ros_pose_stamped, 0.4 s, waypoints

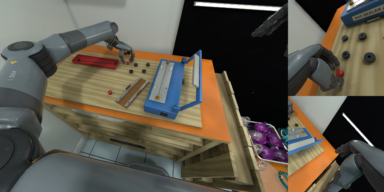R 522 -303 320, 0 0 -100, 97 26 0, 96, tips 17 -13 122, 29 106 123, 6 107 125, -18 107 121. L 722 248 40, 0 0 -100, -60 80 0, 32, tips 17 -23 123, 26 -71 124, 6 -71 125, -13 -40 67. Base. Camera 123 15 482, 59 12 -80, 19 -98 0
right_pose: {position: {x: 0.5224, y: -0.3030, z: 0.3203}, orientation: {x: 0.609, y: 0.793, z: -0.002, w: 0.000}}
right_gripper: {position: 0.0960}
right_thumb: {thumb_x: 0.0169, thumb_y: -0.0128, thumb_z: 0.1219}
right_index: {index_x: 0.0291, index_y: 0.1060, index_z: 0.1235}
right_middle: {middle_x: 0.0056, middle_y: 0.1070, middle_z: 0.1246}
right_ring: {ring_x: -0.0180, ring_y: 0.1069, ring_z: 0.1211}
left_pose: {position: {x: 0.7224, y: 0.2476, z: 0.0401}, orientation: {x: -0.317, y: 0.948, z: 0.000, w: 0.000}}
left_gripper: {position: 0.0320}
left_thumb: {thumb_x: 0.0171, thumb_y: -0.0226, thumb_z: 0.1232}
left_index: {index_x: 0.0257, index_y: -0.0712, index_z: 0.1241}
left_middle: {middle_x: 0.0056, middle_y: -0.0710, middle_z: 0.1247}
left_ring: {ring_x: -0.0131, ring_y: -0.0404, ring_z: 0.0668}
base: {forward: 0.0000, left: 0.0000, turn_left: 0.000}

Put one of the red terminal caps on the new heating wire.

right_pose: {position: {x: 0.5223, y: -0.3031, z: 0.3202}, orientation: {x: 0.609, y: 0.793, z: -0.002, w: 0.000}}
right_thumb: {thumb_x: 0.0168, thumb_y: -0.0127, thumb_z: 0.1219}
right_index: {index_x: 0.0291, index_y: 0.1059, index_z: 0.1235}
right_ring: {ring_x: -0.0180, ring_y: 0.1068, ring_z: 0.1211}
left_pose: {position: {x: 0.7226, y: 0.2474, z: 0.0300}, orientation: {x: -0.317, y: 0.948, z: 0.000, w: 0.001}}
left_gripper: {position: 0.0319}
left_thumb: {thumb_x: 0.0171, thumb_y: -0.0221, thumb_z: 0.1232}
left_index: {index_x: 0.0256, index_y: -0.0714, index_z: 0.1241}
left_middle: {middle_x: 0.0056, middle_y: -0.0706, middle_z: 0.1240}
left_ring: {ring_x: -0.0131, ring_y: -0.0404, ring_z: 0.0669}
